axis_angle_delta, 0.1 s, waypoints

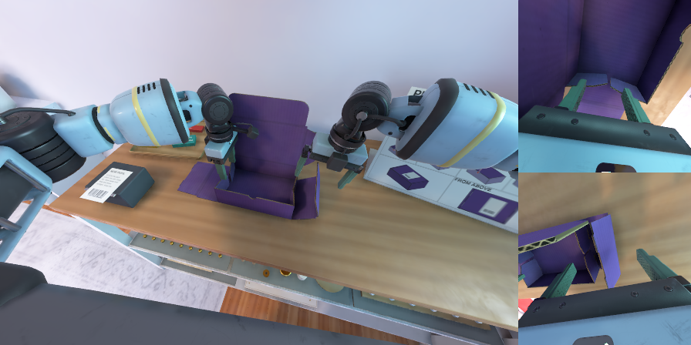R 525 -113 114, 2 14 -99, -12 -98 -14, 110. L 564 157 78, 2 0 -100, -99 12 -2, 65. Base. Head 8 48. Camera 203 10 471, 66 9 -74, 13 -99 0

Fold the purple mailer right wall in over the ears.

right position: 0.1 0.0 -0.1; rotation: 0.82 -0.55 -0.12 0.3
left position: -0.4 0.1 -1.5; rotation: 0.16 0.98 0.15 1.5; gripper: 6.5
base: -0.1 0.0 0.0
